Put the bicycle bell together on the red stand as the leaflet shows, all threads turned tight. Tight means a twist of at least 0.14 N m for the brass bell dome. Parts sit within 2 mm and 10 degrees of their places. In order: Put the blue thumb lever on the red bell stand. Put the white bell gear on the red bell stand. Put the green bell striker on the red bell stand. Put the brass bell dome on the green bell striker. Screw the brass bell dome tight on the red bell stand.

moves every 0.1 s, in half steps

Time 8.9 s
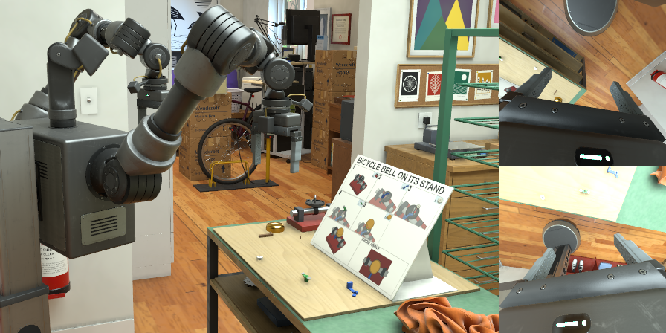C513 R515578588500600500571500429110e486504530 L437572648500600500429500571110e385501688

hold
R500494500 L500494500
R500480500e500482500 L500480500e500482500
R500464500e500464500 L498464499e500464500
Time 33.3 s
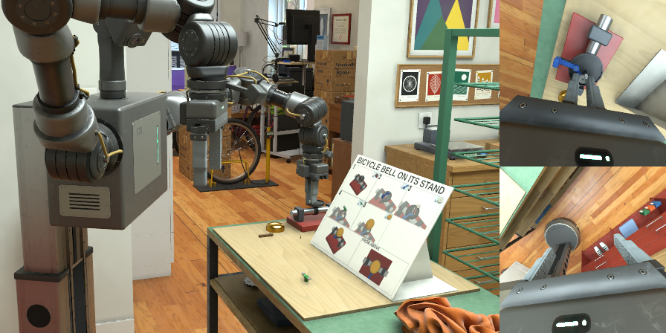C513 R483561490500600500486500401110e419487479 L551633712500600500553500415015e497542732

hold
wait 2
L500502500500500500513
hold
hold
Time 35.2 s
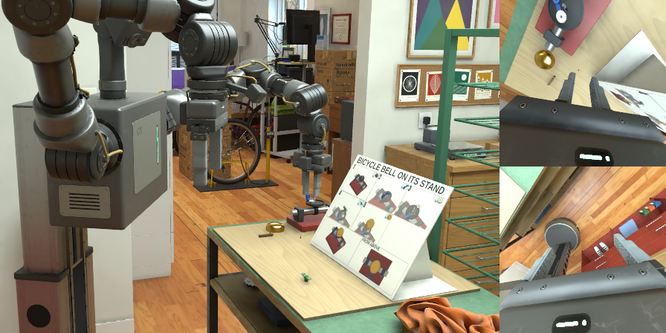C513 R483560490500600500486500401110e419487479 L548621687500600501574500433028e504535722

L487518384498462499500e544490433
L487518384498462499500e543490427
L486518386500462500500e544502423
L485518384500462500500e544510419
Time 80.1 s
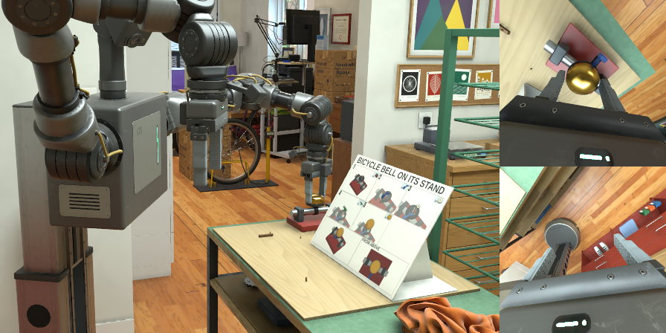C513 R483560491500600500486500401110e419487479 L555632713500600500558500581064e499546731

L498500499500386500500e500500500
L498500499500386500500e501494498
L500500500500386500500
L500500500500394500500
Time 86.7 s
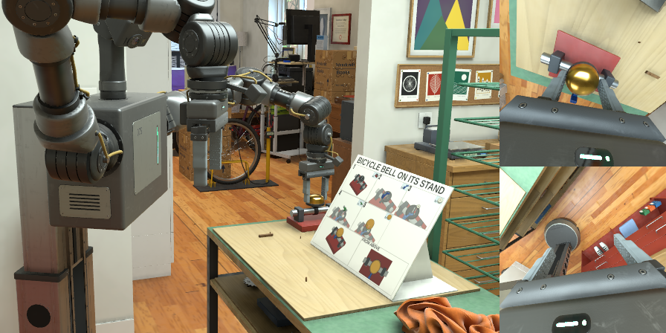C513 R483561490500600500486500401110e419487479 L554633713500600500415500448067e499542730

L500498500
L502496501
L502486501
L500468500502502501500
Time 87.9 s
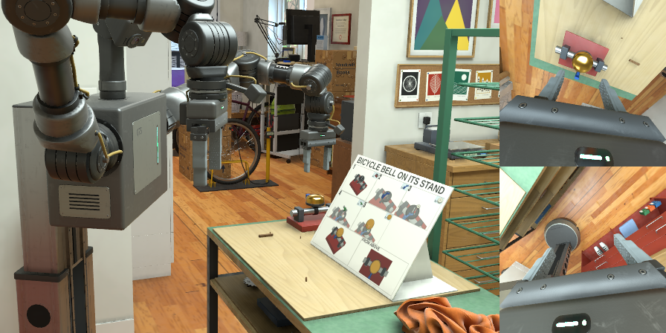C513 R483561490500600500486500401110e419487479 L554607713500600500414500449066e496528728

hold
L500500500
hold
hold
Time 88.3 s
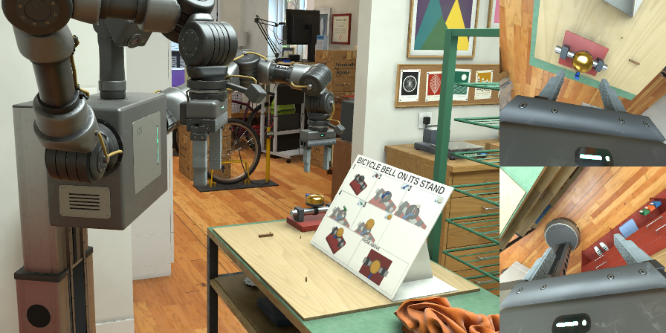C513 R483560491500600500486500401110e419487479 L554607713500600500414500449066e496528727

hold
hold
hold
hold
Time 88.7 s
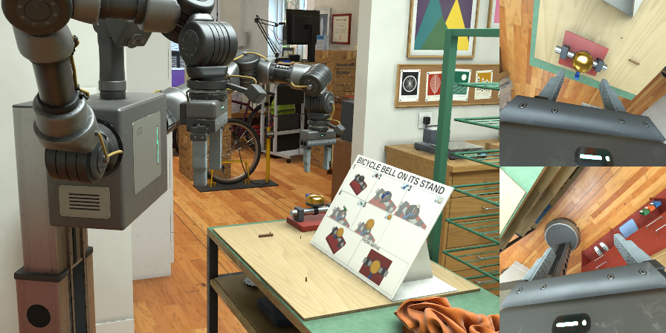C513 R483561490500600500486500401110e419487479 L554607713500600500414500449066e496528727

done
